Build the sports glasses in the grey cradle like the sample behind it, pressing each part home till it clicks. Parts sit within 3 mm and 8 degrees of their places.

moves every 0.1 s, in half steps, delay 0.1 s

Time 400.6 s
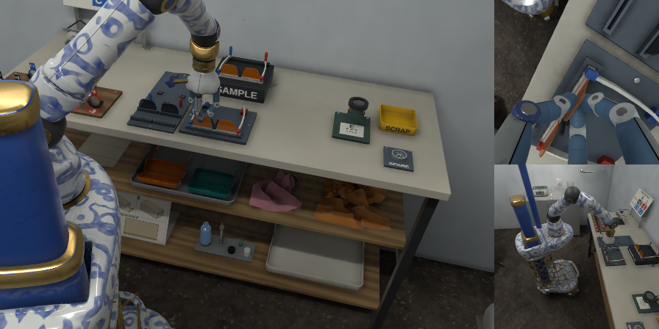C539 R483686528499600496520504598000t500493646i505505647m494505646e464577467

R500492500
hold
hold
hold
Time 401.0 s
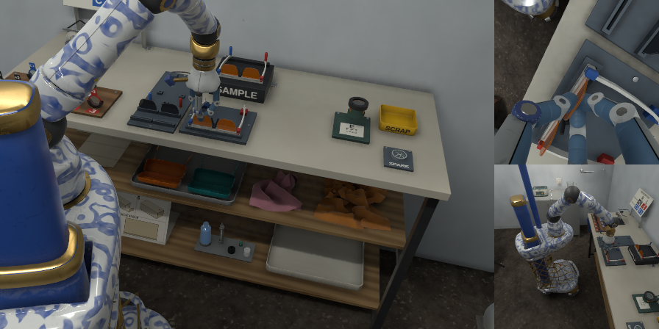C539 R483685528498600496520505598000t500493646i505505647m494505646e463576467

R500502500t500512494i486491491m513492492e506504497
R500506500t500499500i499500500m501500500
Ri501500500m499500500
Rt500499499i501500499m499500499
Rt500499499i501500499m499500499
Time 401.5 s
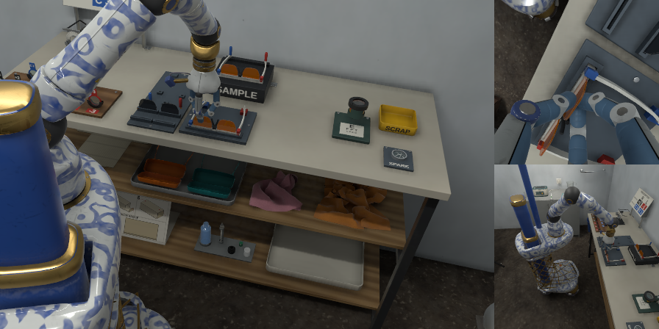C539 R483686528499600496520505598003t500490647i506506648m493506647e464577467

Rt500498499i502501499m498501499
Rt500492500i508504500m493503500
Rt500486500i512505500m488505501
Rt500490500m490504501
